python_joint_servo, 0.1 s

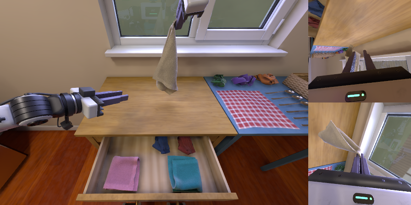R joints 123 22 -91 82 -104 82 -38, 633 -90 1216, 75 -1 -66, 65 16 74, 3. L joints 71 75 -80 133 45 -28 41, 498 137 985, 69 -59 -42, 65 76 -1, 30. Torso joints 318. Base. Head 0 45. Camera 151 0 1290, 71 0 -71, 0 -100 0
right.servo_j([2.146, 0.383, -1.591, 1.436, -1.810, 1.425, -0.660])
right.gripper.move(0.003)
left.servo_j([1.237, 1.301, -1.395, 2.327, 0.780, -0.494, 0.713])
left.gripper.move(0.030)
torso.move(0.318)
base.move(0.000, 0.000, 0.000)
head.move(-0.001, 0.785)

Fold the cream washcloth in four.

right.servo_j([2.153, 0.374, -1.574, 1.415, -1.795, 1.446, -0.584])
